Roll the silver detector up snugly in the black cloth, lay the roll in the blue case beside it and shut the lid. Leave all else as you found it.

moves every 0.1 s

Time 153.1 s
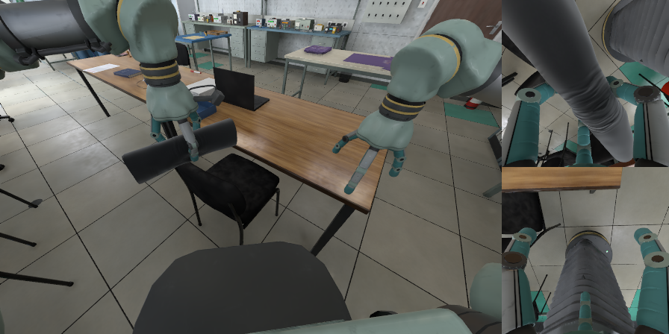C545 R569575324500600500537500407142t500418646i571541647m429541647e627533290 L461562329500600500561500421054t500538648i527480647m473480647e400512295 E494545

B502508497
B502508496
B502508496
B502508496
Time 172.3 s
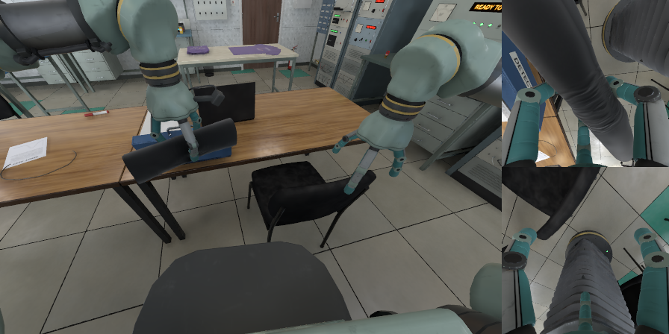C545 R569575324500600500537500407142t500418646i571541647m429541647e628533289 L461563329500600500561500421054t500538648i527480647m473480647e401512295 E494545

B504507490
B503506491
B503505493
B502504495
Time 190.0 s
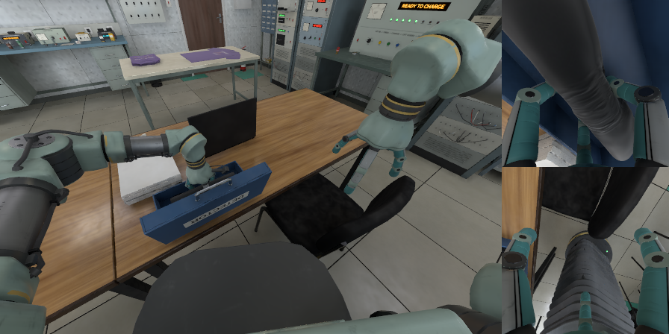C545 R569575324500600500537500407142t500418646i571541647m429541647e627533289 L456632348500600500553500415055t500539648i527480647m473480647e401554307 E494545

hold
Lt500494498i501504499m499504499
L499496499t500502499i508499500m491499500
L499491499t500514499i519493500m481493500
L499477499t500515499i519492500m481492500
L500464498t500494499i497504499m503503499
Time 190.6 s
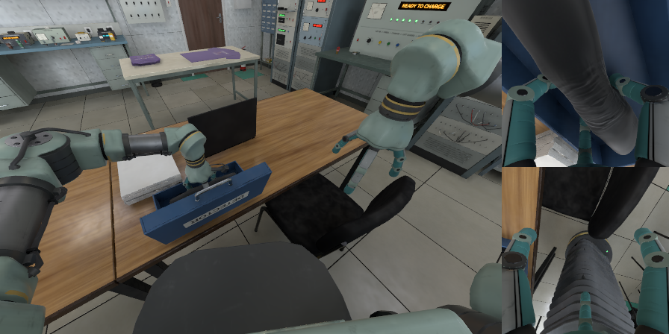C545 R569575324500600500537500407142t500418646i571541647m429541647e627533289 L456629348500600500553500415082t500550647i542475648m458475647e401552306 E494545

L501453496499500499500t500489499i491506499e498477498
L502449494497500498500t500488500m510506500
L505445489495500497500t500488500i490506500m510506500
L508442484493500496500t500488497i485508496m514508496
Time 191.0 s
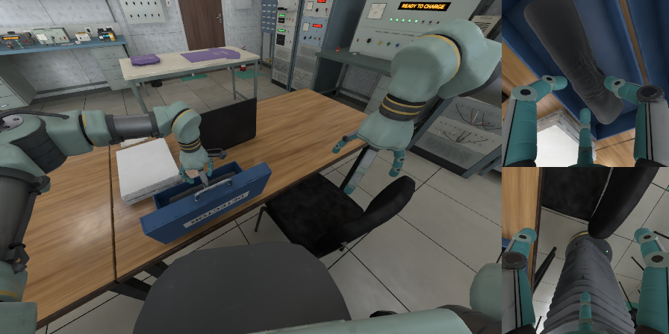C545 R569575324500600500537500407142t500418646i571541647m429541647e627533289 L457612346502600498553497415058t500537647i532482647m468481647e400543305 E494545

L511440481492500495500t500498500i498501500m502502500
L511439479491500495500t500497499i496502499m503502499
L512440479491500495500t500487496i485508494m514509494
L512443478491500495500t500499501i500500501m500500501
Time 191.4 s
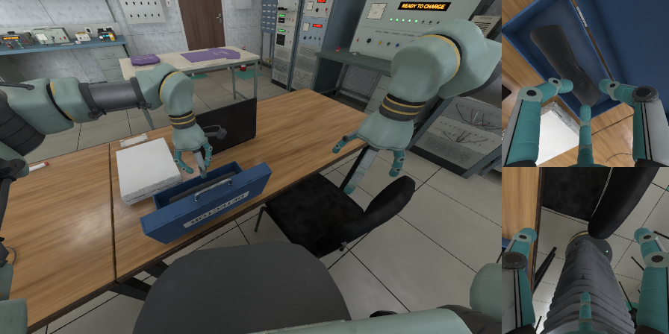C545 R569575324500600500537500407142t500418646i571541647m429541647e627533289 L461590339508599488553486416037t500528645i522487645m477487644e400531303 E494545

L513450475492500495500t500496499i493504498m507504498
L514457471493500495500t500506503i509495504m492495504
L516468465495500497500
L518477460
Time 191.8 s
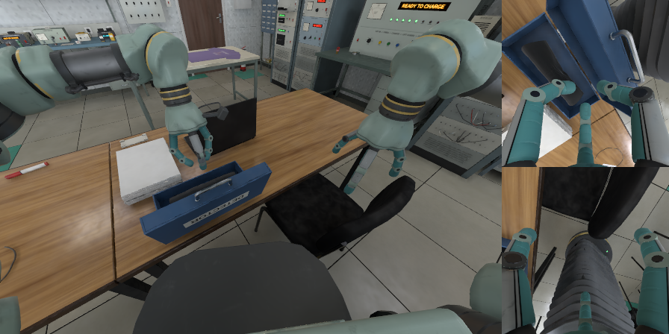C545 R569575324500600500537500407142t500418646i571541647m429541647e627533289 L466574329514597479552475418039t500528646i523486646m476486646e401523301 E494545

L521488455
L521495454t500501500
L514499467
L506499483
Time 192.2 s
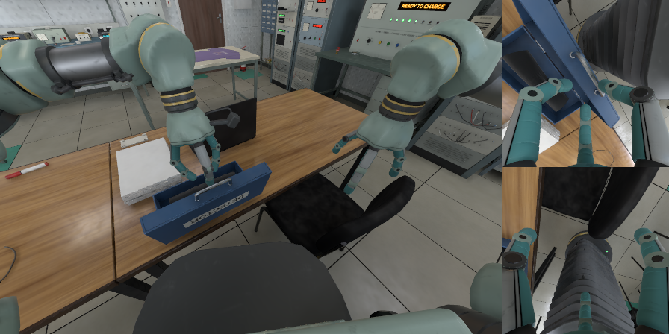C545 R568575324500600500537500407142t500418646i571541647m429541647e627533290 L474571315513597479552475418044t500530647i526485647m474485647e401523301 E494545

hold
hold
hold
hold
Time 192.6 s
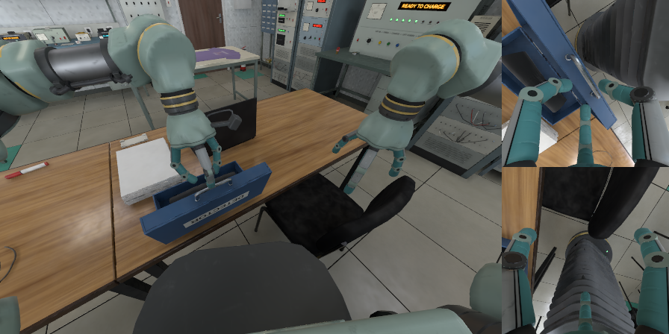C545 R568575324500600500537500407142t500418646i571541647m429541647e627533290 L474571314514597478552474418044t500530647i526485647m474485647e401523301 E494545

hold
L501507496
L503514494t500499500i499501500m501501500
L503518493t500496499i494504498m506503498
L502516494t500497500i497502500m503502500
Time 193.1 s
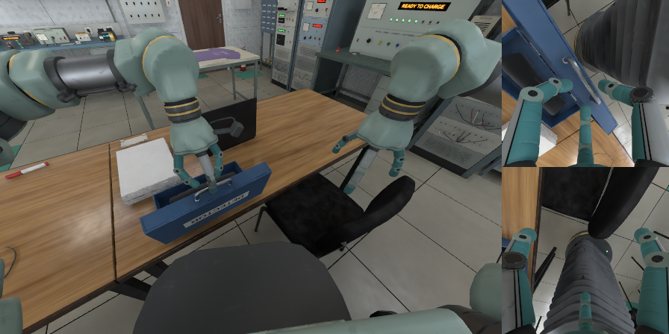C545 R568575324500600500537500407142t500418646i571541647m429541647e627533290 L475575313514597478552474418043t500530647i526485647m474485647e401525302 E494545

L502512494t500490500i491505500m509505500
L501508495t500494498i492505497m508505497
L500502498t500498500i498501500m502501500
L497498502500500499500t500494501i494503501m505503501
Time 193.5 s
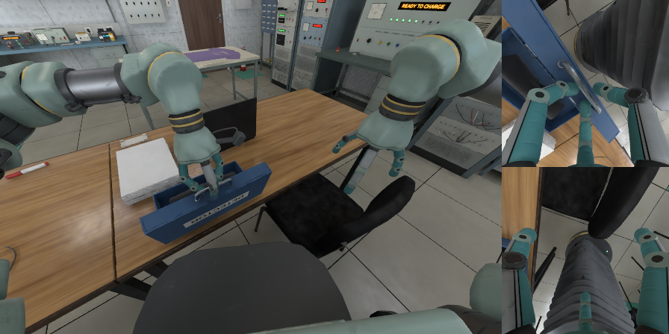C545 R568575324500600500537500407142t500418646i571541647m429541647e627533290 L476579311514597478552475418024t500522645i517491645m483490645e401528303 E494545

L491494511t500491502i493504502m507504502
L485492520t500489500
L479491531500500499500t500489494i486508492m514508492
L475493538t500482487i477513481m523513481
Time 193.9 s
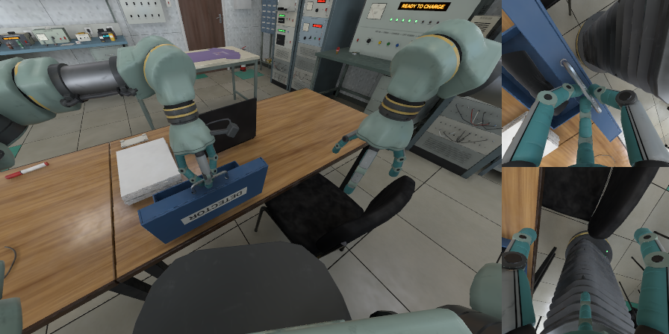C545 R568575324500600500537500407142t500418646i571541647m429541647e627533290 L472577318515596478551474418005t500512646i509495646m491495646e399526301 E494545

L470497545500500498500t500482486i476514478m523513479
L468501548t500484489i480512482m520512482
L467507551500500498500t500483488i477513479m523513480
L467513551t500483488i476513478m523513479
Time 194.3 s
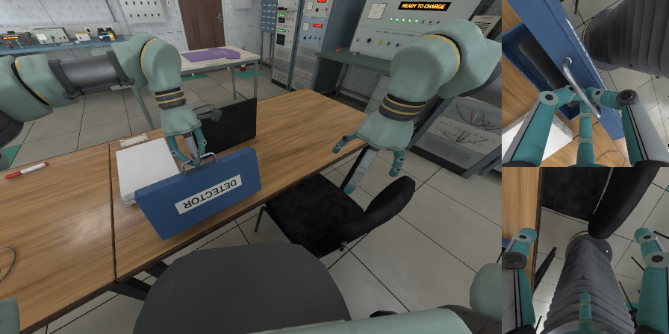C545 R569575324500600500537500407142t500418646i571541647m429541647e627533289 L461579334517596477551472419000t500508642i505498642m495498641e399527301 E494545

L467521550501500498500t500481487i475514477m525514478
L468527548501500498500t500481488
L471534544i475513478
L474538539501500499500i475513478
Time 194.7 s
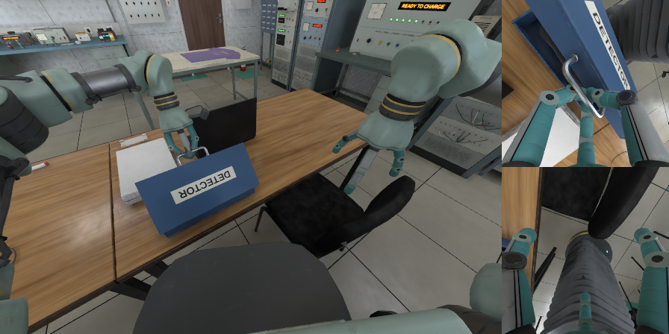C545 R569575324500600500537500407142t500418646i571541647m429541647e627533289 L451587350519595477550470419000t500507642i505499641m495499641e402532305 E494545

L478540533501500499500t500480487
L481540528m526512478
L485538521501500499500i474513477
L488536516501500499500t500479486
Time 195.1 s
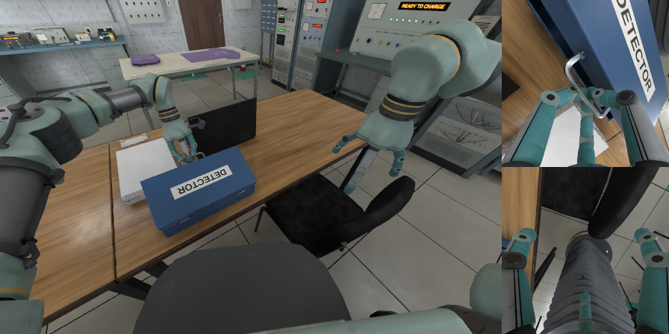C545 R568575324500600500537500407142t500418646i571541647m429541647e627533290 L443604362520595476549469419000t500508643i504500641m494500641e408542309 E494545

L492530511
L494525508500500499500t500478485
L495519505t500503501i501497502m499496502
L496514503t500492496i488504494m512504494
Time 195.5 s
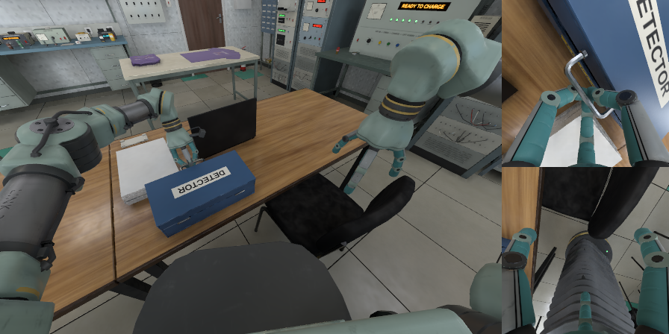C545 R568575324500600500537500407142t500418646i571541647m429541647e627533290 L441615366522595476549468419000t500509644i505500642m494500642e411549312 E494545

L497509502t500481488i477511481m524510482
L499505500t500476483i472514474m528513475
L499503500t500476484m528512476
L499502500t500478485i474512477m526511478
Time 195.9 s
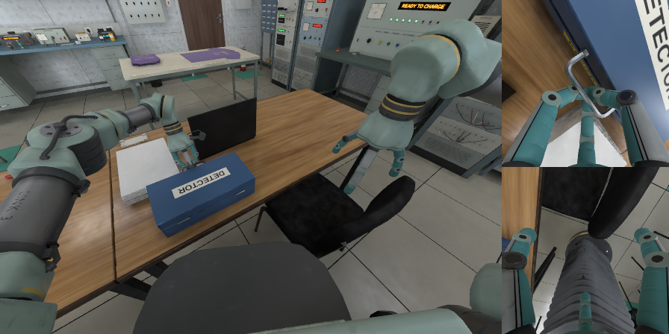C545 R568575324500600500537500407142t500418646i571541647m429541647e627533290 L441618366522595476549468419000t500510644i504501642m494501642e412551312 E494545

L499503500t500478486i474512478m526511479
L499502500
L499502500i475511479
L499502500t500479486m525510480
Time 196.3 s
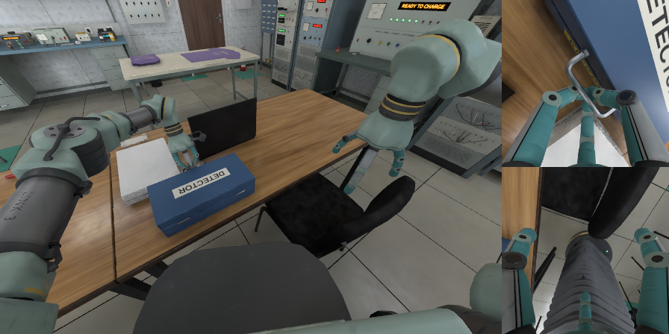C545 R568575324500600500537500407142t500418646i571541647m429541647e627533290 L441619367522595476549468419000t500510644i504501642m494501642e413552312 E494545

L499502499t500479487i476511480
L499502499t500480487i476510480m524510481
Li477510481
Lm524509482
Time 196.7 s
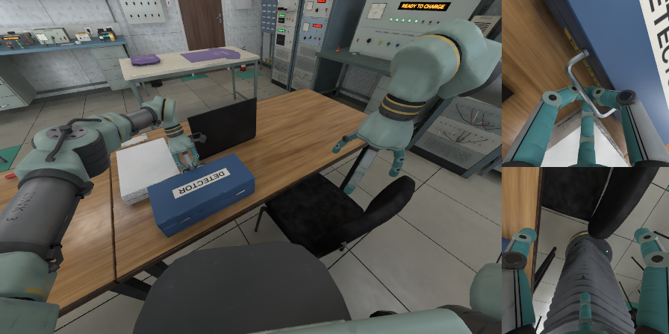C545 R568575324500600500537500407142t500418646i571541647m429541647e627533290 L441621367522595476549468419000t500510644i504501642m494501642e413553312 E494545

L499498499t500480488
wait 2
Lt500483489i480508484m520508485
L498497500t500493496i492501495m508501495
L496487503501499503500t500506501i508492503m494493503
L495475504502499507500t500510502i513489504m488489504
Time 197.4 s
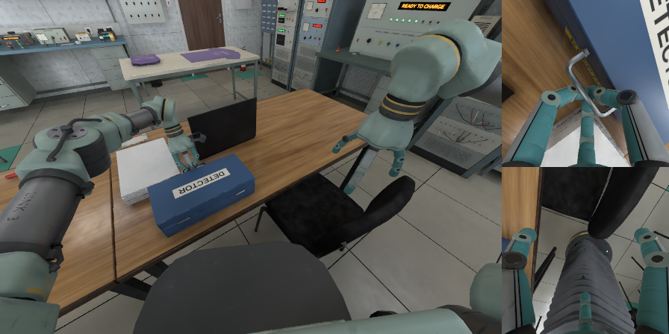C545 R568575324500600500537500407142t500418646i571541647m429541647e627533290 L441620367522595476549468419000t500511645i505500643m494500642e413552312 E494545

L497461502504500508500t500509502
L501453497505500507500t500503500i508495502m493494502
L503447492505500506500t500508499i510494501m490494501
L505445490506500505500t500514497i516491500m485491500
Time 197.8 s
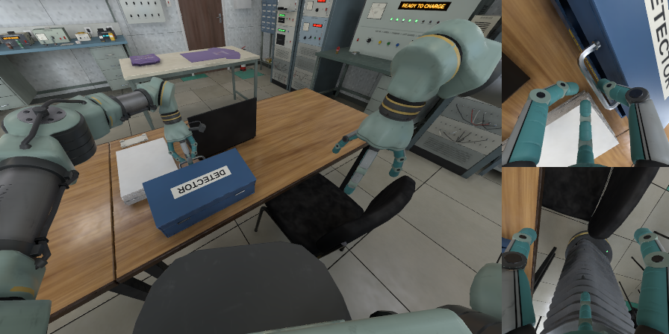C545 R568575323500600500537500407142t500418646i571541647m429541647e627533289 L440606367512598482552478417033t500531649i518489647m482489646e411541311 E494545

L505443490506500504500t500521495i521488500m479488500
L506448489505500503500t500524497i524487500m477486500
L505464491503500502500t500523500i524486500m476486500
L503482494t500521502i524486500m475486500
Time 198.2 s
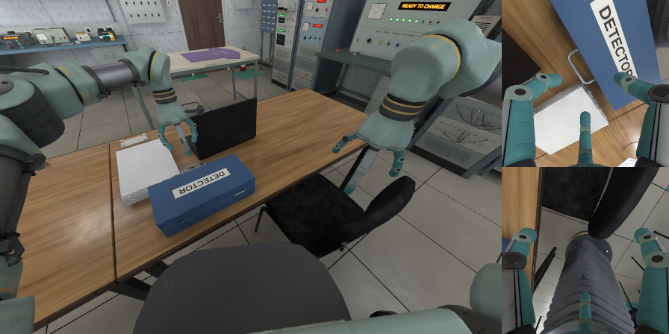C545 R569575323500600500537500407142t500418646i571541647m429541647e627533289 L442589365508599488553486416081t500553645i540477647m460477647e408529307 E494545

Lt500522501i524486499m475486499
Lt500520500i520489499m480489499
Lt500511500i512493499
Lt500504500
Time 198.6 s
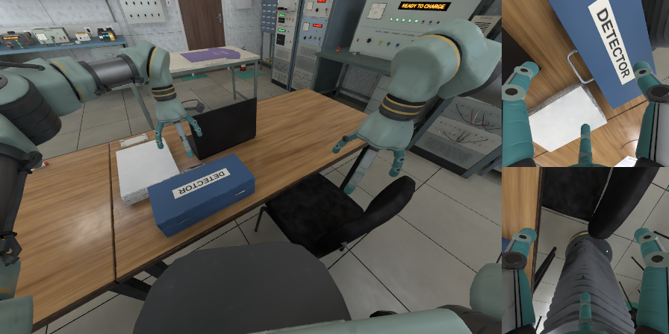C545 R569575324500600500537500407142t500418646i571541647m429541647e627533289 L442587364508599488553486416142t500582646i570460647m430460646e408528306 E494545

L499499498
hold
L499500498
L499500498
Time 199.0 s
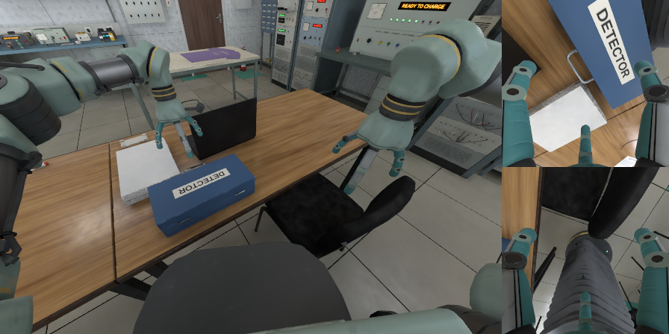C545 R569575323500600500537500407142t500418646i571541647m429541647e627533289 L442587364508599488553486416142t500582647i571459646m429459646e408528307 E494545

hold
hold
hold
hold
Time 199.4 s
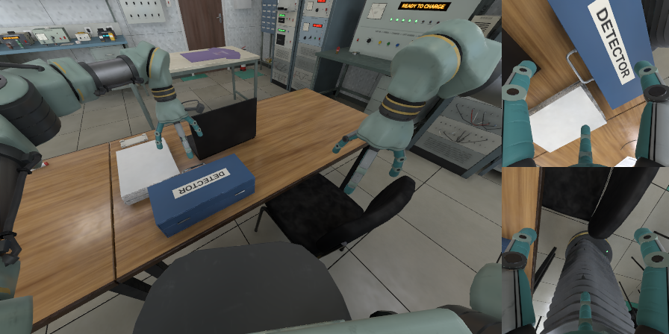C545 R569575323500600500537500407142t500418646i571541647m429541647e627533289 L442587364508599488553486416142t500582647i571459646m429459646e408528306 E494545

hold
hold
hold
hold
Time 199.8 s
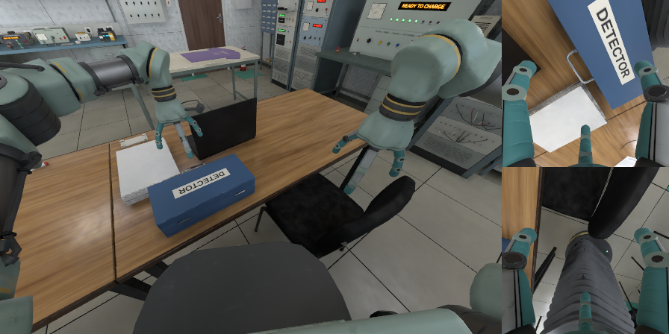C545 R569575323500600500537500407142t500418646i571541647m429541647e627533289 L442587364508599488553486416142t500582647i571459646m429459646e408528306 E494545

done
